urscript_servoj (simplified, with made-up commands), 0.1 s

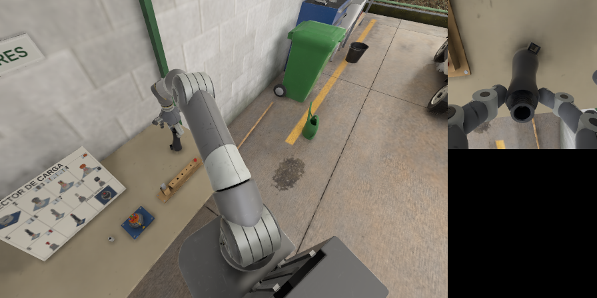R joints 11 61 11 66 -29 64 -26, 754 -67 148, 0 0 -100, 99 16 0, 35, tips 0 -31 175, 30 95 176, 0 28 178, -30 97 175. Torso joints 901. Base. Camera 2 115 942, 50 -34 -80, -57 -82 0
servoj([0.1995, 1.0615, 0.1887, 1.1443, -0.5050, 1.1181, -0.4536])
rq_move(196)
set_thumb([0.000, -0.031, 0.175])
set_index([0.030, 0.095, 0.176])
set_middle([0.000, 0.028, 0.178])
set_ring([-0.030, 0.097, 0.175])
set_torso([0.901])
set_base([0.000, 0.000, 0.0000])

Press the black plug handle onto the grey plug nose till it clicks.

servoj([0.1960, 1.0088, 0.1968, 1.1891, -0.5097, 1.1291, -0.4764])
rq_move(221)
set_thumb([0.000, -0.015, 0.171])
set_index([0.030, 0.094, 0.177])
set_middle([0.000, 0.003, 0.169])
set_ring([-0.030, 0.095, 0.176])
set_base([0.000, 0.000, 0.0002])
